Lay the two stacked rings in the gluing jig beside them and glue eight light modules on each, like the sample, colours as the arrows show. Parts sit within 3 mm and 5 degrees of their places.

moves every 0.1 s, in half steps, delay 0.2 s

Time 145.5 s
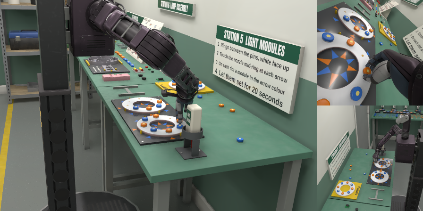C520 R524620557501600500501500600017t513523604i520553605m505553605r492535548l482534544e500541484

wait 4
R500500502
hold
hold
R499502504t501510498i499495499m500496499r500501499l500501499
R499504504t500503500i500498500m500499500l500501500
R499502504t500499500i500501500m500501500r500499500l500500501
Rt500497500i500503500m500503500r500499501l500499501
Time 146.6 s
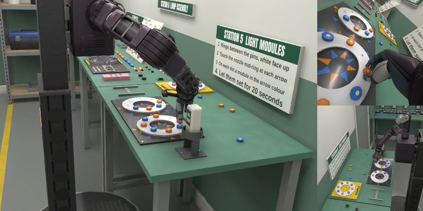C520 R525621557501600500501500600017t513523604i520553605m505553605r492535548l482534543e500541485

R500500502t500495500i500505500m500505500
Rt500488500i500513500m500513500r500500503l500500501
R500494502t500487500i500513500m500511500r500499503l500500503
R500488500t500491500i499512499r500499506l501499503
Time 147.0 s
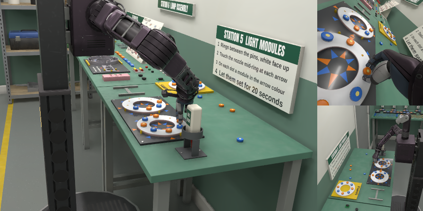C520 R525621557500600500501500600023t513520605i520556605m505556605r492534548l481534544e500541485

R509478496t500499500i500504500m500502500l500500502
R523472489500502500500i500499500r500501503l500500501
R551472475500506500500r500500501l500500501
R575480460500508500500r500500501l501499503
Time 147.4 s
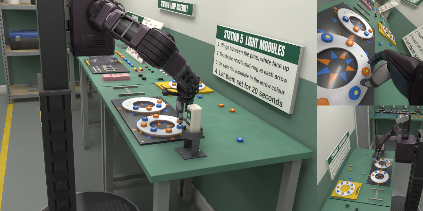C520 R525619556500600500500500600046t512509605i520569605m506567605r492533553l482533547e500540484

R590488451500508500500i500499500
R594496450500508500500
R596498449500510500500
R596500449500510500500
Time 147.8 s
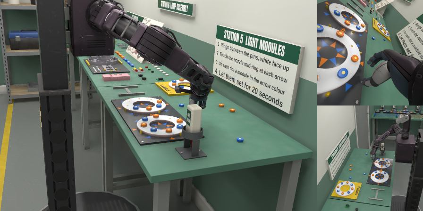C520 R539614549500600500505500600043t513511605i520567605m506567605r492533555l482533549e500539484

R596500449498510500500e532510528
R596502449498510500500
R592510450498510500500
R583522454499510498500
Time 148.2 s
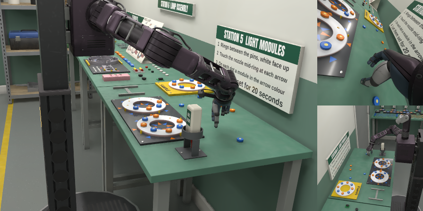C520 R558615538500600501512500599043t513511605i520567605m506567605r492533555l482533550e505541489

R557532468
R531536483498504500500
R512526493
hold
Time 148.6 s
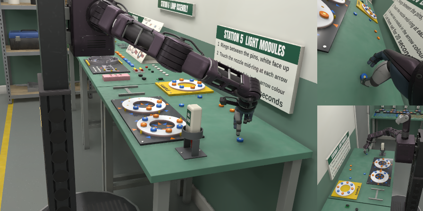C520 R575618529500600500517500598043t513511605i520567605m506566605r492533555l482533550e514547498

hold
hold
hold
hold
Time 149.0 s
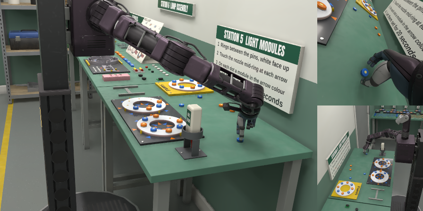C520 R577622528500600500518500598043t513511605i520567605m506566605r492533555l482533550e516550502

R498510501t500512500i500488500m500488500
R498520501
R497518503t500512500i500487500m500487500
R500510502t500505500
Rt500500499i500498500m500498500
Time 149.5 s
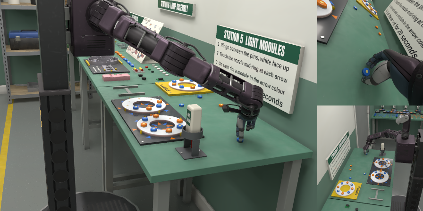C520 R576624528500600500518500598027t513519605i520559606m506558606r492533555l482533550e516551503

Rt500505498i499498499m500498498
Rt501511497i499496499m499496498r500500498l500500498
R498500501t501515496i499495498m499494497
Rr500500497l501500498
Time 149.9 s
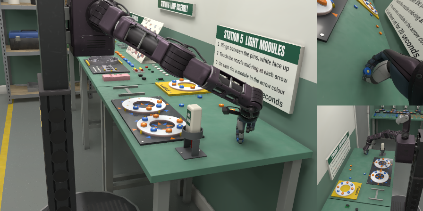C520 R577625528500600500518500598020t513521605i520554606m506554606r492533555l482533550e516552503

Ri499493498m500493498l501500498
Rr500500498
Rr500500498l500500498
Rr500500498l500500498
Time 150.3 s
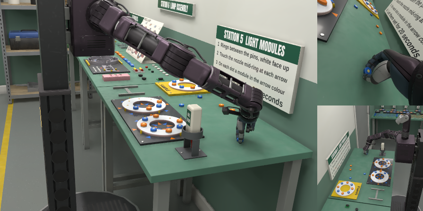C520 R576625528500600500518500598017t513524604i520553605m505553605r492533552l483533547e516552503

R498490501
R498470501r500500498l500500498
R485454511500498498500
R459446527500494500500
R430454543500488500500r500501499l500501499e465454447
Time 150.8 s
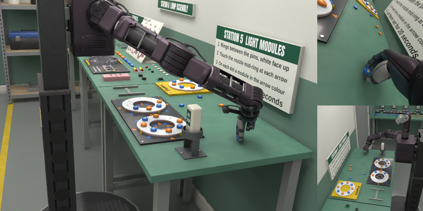C520 R576623528500600500518500598017t513523604i520553605m505553605r492533550l482533545e515551502

R409472555500486500500
R401490563502484500500
R398498564502484500500
R398500566501482502500r499501499l500501499
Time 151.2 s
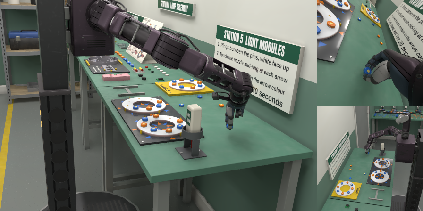C520 R565614536501600499512501599017t513523604i520553605m505553605r492534549l482534544e509542492

R398500564500482502500
R398500564500484500500
R398498566502484500500
R398500564502484500500
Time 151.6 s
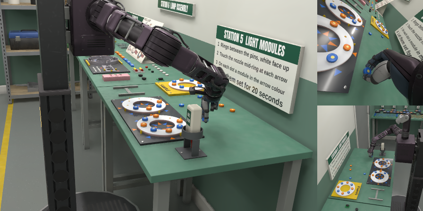C520 R545614548500600499500501600017t513523604i520553605m505553605r492535548l482534543e503540487

R400502565500484502500r500501499
R412510557500486502500
R435520542500488500500e515514514
R461528526
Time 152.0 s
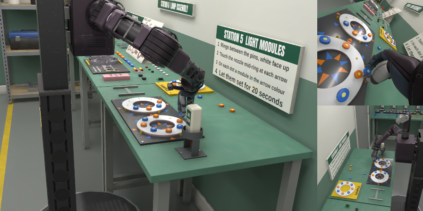C520 R524615561500600500489500599017t513523604i520553605m505553605r491535547l482535543e503541486

R483526510
R495520505
hold
hold
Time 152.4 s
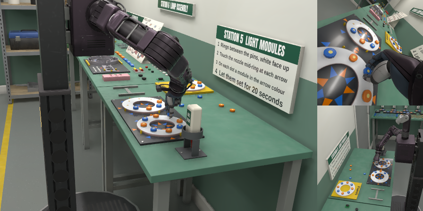C520 R515619567501600500484500599017t513523604i520553605m505553605r491536547l482535542e505544489

hold
R500500500500498500500t500510498i499495499m500495498
R498502500t500503499i500498499m500498499
Rt500499500i500501500m500501500
